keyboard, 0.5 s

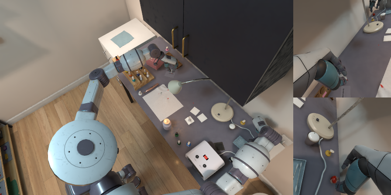R 561 1262 443, 36 93 1, -4 0 100, 28, tips 21 25 153, 22 91 155, 9 54 93. L 17 1199 962, 0 100 -1, -100 0 -5, 3, tips 21 -46 153, 34 -68 155, 9 -71 154. Base. Camera 1339, -13 85 51, 99 16 0

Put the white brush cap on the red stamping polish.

R> d7 f20 w1 L> x3 middle 0 -1 0
